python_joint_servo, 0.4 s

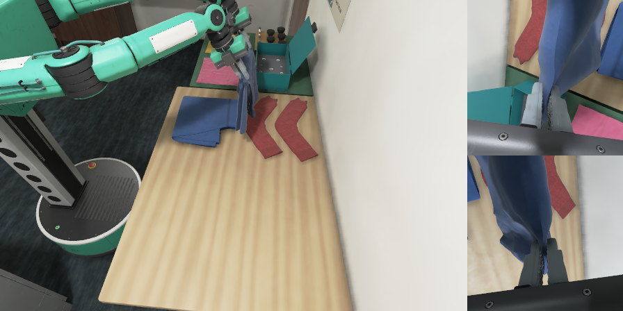R joints 99 -4 -92 43 -105 73 138, 846 56 309, 52 1 -85, 85 2 52, 7. L joints 98 32 -88 66 76 -73 -54, 842 256 312, 50 0 -87, -87 -1 -50, 8. Torso joints 637. Base. Camera 867 -693 804, -4 63 -77, 100 9 3
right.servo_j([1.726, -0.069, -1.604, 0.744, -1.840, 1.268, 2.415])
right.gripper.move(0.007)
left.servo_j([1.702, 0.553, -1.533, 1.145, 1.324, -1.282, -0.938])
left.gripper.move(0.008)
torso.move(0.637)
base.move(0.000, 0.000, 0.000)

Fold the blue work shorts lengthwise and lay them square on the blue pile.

right.servo_j([1.715, -0.057, -1.610, 0.769, -1.853, 1.254, 2.444])
right.gripper.move(0.004)
left.servo_j([1.690, 0.556, -1.532, 1.149, 1.321, -1.272, -0.943])
left.gripper.move(0.005)
